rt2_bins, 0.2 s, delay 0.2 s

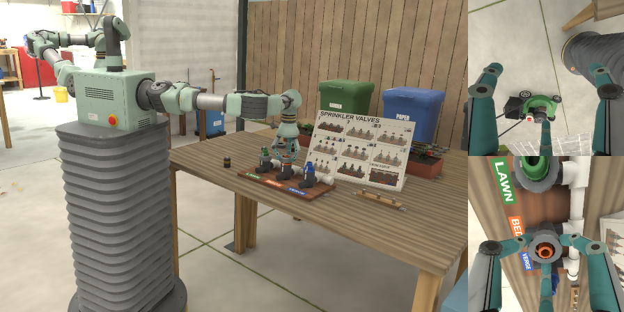R 350 -612 115, 0 0 -100, 62 -78 0, 51, tips 0 -34 146, 28 16 146, -29 18 146. L 333 385 313, 0 0 -100, 0 -100 0, 142, tips 0 82 147, 71 -41 147, -71 -41 147. Base. Camera -1131 -1144 644, 84 44 -32, 47 -88 2

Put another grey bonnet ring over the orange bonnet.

0 128 128 125 128 128 128 190 128 128 128 128 128 128 128 127 128 128 128 128 128 128 128 0 128 128 128 128 128 128 128 128 128 128 128 128
